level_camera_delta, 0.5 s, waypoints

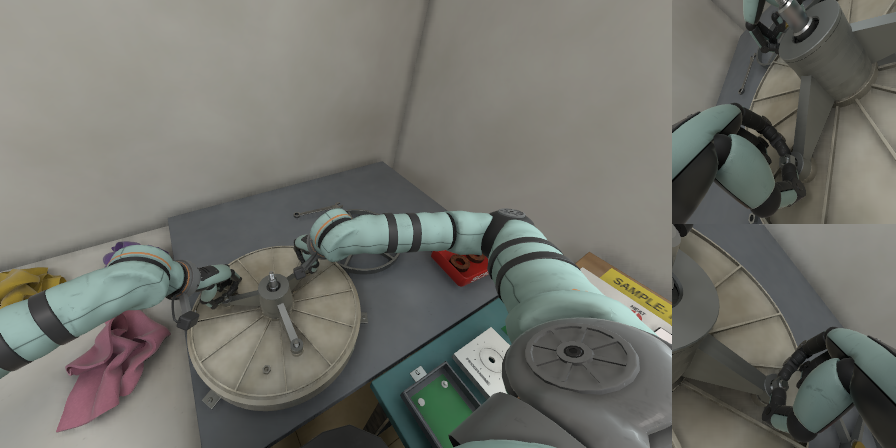R -47 494 385, 1 100 -1, -56 1 83, 2, tips 14 28 90, 17 48 91, 6 36 55. L -209 494 295, -1 100 -1, -48 -1 -88, 2, tips 14 -28 90, 17 -48 91, 6 -37 55. Base. Head -30 38. Camera 561, 3 68 73, 100 -5 0

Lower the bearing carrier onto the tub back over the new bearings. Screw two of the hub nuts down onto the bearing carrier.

R500498499502560500505t499497500i499503499m500500502 L501499501501559498504t501503500i499497501m500500502 B500500500 E499500
